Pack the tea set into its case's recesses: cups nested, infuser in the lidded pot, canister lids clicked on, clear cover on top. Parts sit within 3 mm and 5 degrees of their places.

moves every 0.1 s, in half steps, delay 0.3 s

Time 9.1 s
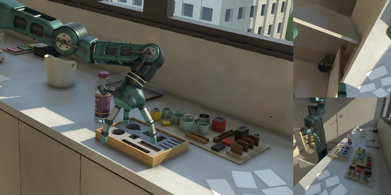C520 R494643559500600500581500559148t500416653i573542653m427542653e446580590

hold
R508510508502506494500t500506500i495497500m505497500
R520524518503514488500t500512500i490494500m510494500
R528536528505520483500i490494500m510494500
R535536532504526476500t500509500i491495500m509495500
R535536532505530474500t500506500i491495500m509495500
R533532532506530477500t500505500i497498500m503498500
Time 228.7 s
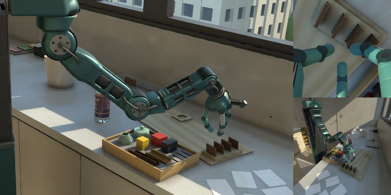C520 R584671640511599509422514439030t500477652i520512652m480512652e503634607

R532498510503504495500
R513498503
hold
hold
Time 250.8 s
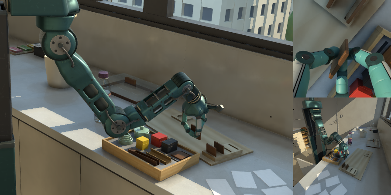C520 R558677638510599512425516435003t500487653i507504651m493504651e483653601

R500500497500500497500i495491496m503491497
Ri495491496m503491497
R500500500t501515492i495491495m503491496
R500502500t501515492i495491495m503491496
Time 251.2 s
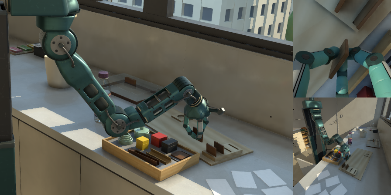C520 R560679640512598513425518436003t500487653i507504651m493504651e483653602

R500508500t501515492i495491495m503491496
R497510503t501515492i495491495m503491496
R490506510t501515492i495491495m503491496
R484502515i495491496m503491497
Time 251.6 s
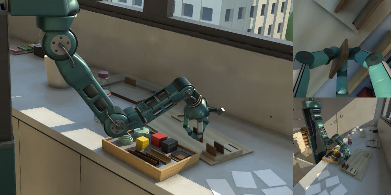C520 R560680640513598513425518436003t500487653i507504651m493504651e482653602

R481502518i495491496m503491497
R481506518i495491496m503491497
R483508517t501515492i495491495m503491496
R487500513t501515492i495491495m503491496
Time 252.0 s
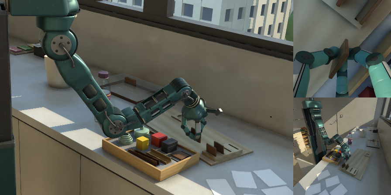C520 R557681643513598513425518436003t500487653i507504651m493504651e480654603

R492484506t501515492i495491495m503491496
R498476501t501515492i495491495m503491496
R500484500i495491496m503491497
R500494500i495491496m503491497
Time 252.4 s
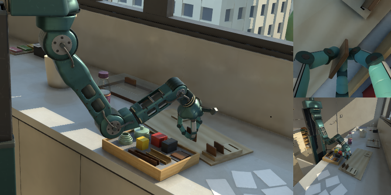C520 R555681645513598513425518436003t500487653i507504651m493504651e479655604

Ri495491496m503491497
Rt501515492i495491495m503491496
Rt501515492i495491495m503491496
Rt501515492i495491495m503491496
R496502501498500494500t501515492i495491495m503491496
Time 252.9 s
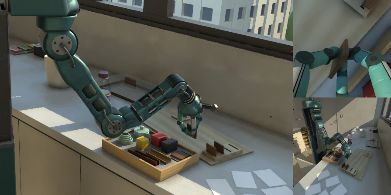C520 R555678645513598513425518436003t500487653i507504651m493504651e479655604

R493506504493500488500i495491496m503491497
R489508506490500485500i495491496m503491497
R489508506490500482500i495491496m503491497
R489508506490500482500t501515492i495491495m503491496
R493510504493500488500t501515492i495491495m503491496
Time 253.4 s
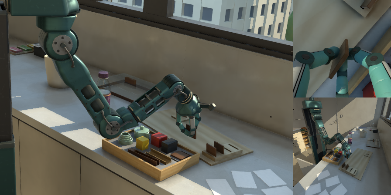C520 R554679646518598510426520436003t500487653i507504651m493504651e477656605

R497512503t501515492i495491495m503491496
R500512500t501515492i495491495m503491496
Rt501515492i495491495m503491496
Ri495491496m503491497
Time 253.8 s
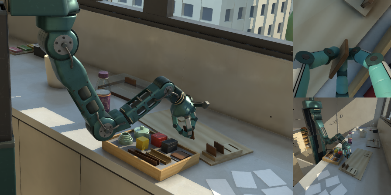C520 R552681646528596504428524435003t500487653i507504651m493504651e471659605

R500500500i495491496m503491497
Ri495491496m503491497
Rt500496499i503502500m497502500
hold
Rt500496499
Rt500496499i503502500m497502500
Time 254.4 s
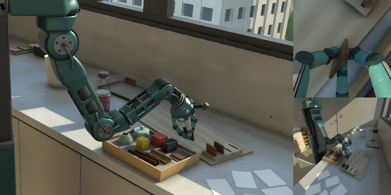C520 R552682646528596504428524435003t500487653i507504651m493504651e471659605

Rt500497500m497502500
Rt500498501i501501501m498501501
Ri500500501
hold
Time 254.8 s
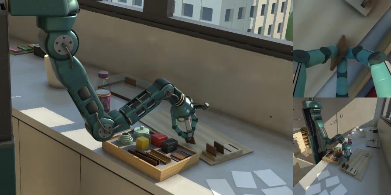C520 R552682646528596504428524435012t500481651i510506651m489506651e471659605

Rm500500501
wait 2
R500486500
R500470500
R500462500
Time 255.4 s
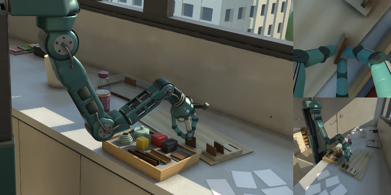C520 R552682646528596504428524435015t500480652i510506652m487507652e471659605

R500464500
R500464500
R500466500
R500478500
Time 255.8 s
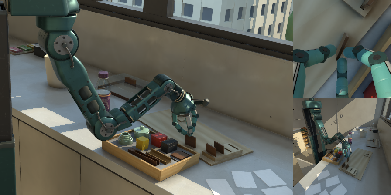C520 R552677646528596504428524435015t500480652i510506652m488507653e473658606

hold
hold
R503502500498498510500i507504501m495503500
R504502502496494521500t500496500i511506501m491505500
